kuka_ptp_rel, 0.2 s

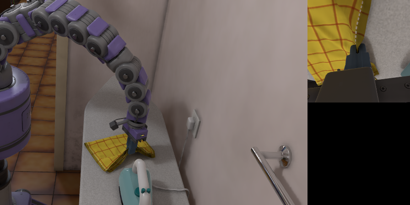R joints -5 19 22 17 -26 17 -44, 573 -178 929, -2 4 -100, 47 -88 -4, 3. Torso joints 182. Base. Camera 387 -1196 1742, 20 85 -49, 98 -14 16

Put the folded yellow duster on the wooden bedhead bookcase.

PTP_REL {A1 0.10, A2 -0.11, A3 -0.06, A4 0.08, A5 -0.19, A6 0.01, A7 0.25}
GRIP(1.6)
